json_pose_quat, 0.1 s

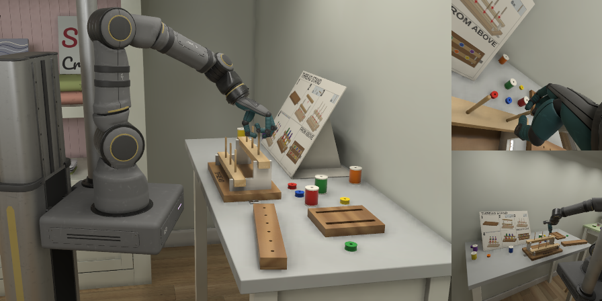R 381 178 143, 4 -11 -99, 97 -22 6, 6, tips 15 26 91, 15 53 92, 5 36 62. Base. Camera 455 -1139 465, -12 96 -26, 99 12 0
{"arm": {"position": [0.381, 0.178, 0.143], "rotation": [0.055, 0.781, 0.622, -0.017], "gripper": 0.006, "thumb": [0.015, 0.026, 0.091], "index": [0.015, 0.053, 0.092], "middle": [0.005, 0.036, 0.062]}, "base": [0.000, 0.000, 0.000]}

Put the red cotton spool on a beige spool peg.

{"arm": {"position": [0.381, 0.178, 0.153], "thumb": [0.015, 0.025, 0.091]}}
